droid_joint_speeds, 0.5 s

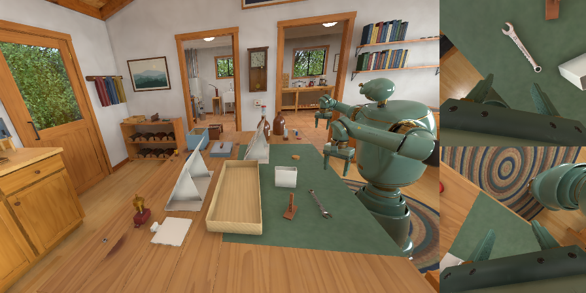R joints 118 81 -78 141 159 -131 -120, 329 -308 191, 0 0 -100, -78 63 0, 72. L joints 124 73 -96 109 144 -126 126, 463 393 180, 0 0 -100, 71 -71 -1, 75. Torso joints 215. Base. Camera 803 1242 630, 22 -91 -36, -98 -21 -8

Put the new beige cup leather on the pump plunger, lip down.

[-0.38, -0.75, -0.08, -0.43, -0.63, 0.29, 0.07, 0.20, -0.25, -0.32, -0.21, -0.29, -0.50, 0.63, 1.31, 0.32, 0.000, 0.000, 0.000, 0.000]
